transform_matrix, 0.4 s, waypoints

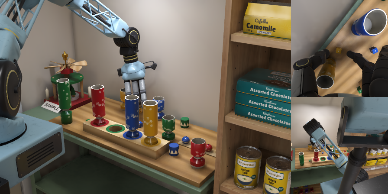R 852 93 79, 6 -16 -99, -87 -50 3, 51, tips 0 -42 176, 30 121 160, 0 32 178, -30 119 162. Camera -440 -733 717, 79 49 -38, 52 -85 -1
matrix: 0.498 -0.865 0.062 0.852 -0.851 -0.501 -0.158 0.093 0.168 0.026 -0.985 0.079; gripper: 0.051; thumb: 0.000 -0.042 0.176; index: 0.030 0.121 0.160; middle: 0.000 0.032 0.178; ring: -0.030 0.119 0.162

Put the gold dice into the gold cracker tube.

matrix: 0.498 -0.865 0.062 0.854 -0.851 -0.501 -0.158 0.096 0.168 0.026 -0.985 0.058; gripper: 0.030; thumb: 0.000 -0.029 0.176; index: 0.030 0.125 0.157; middle: 0.000 0.022 0.178; ring: -0.030 0.125 0.157
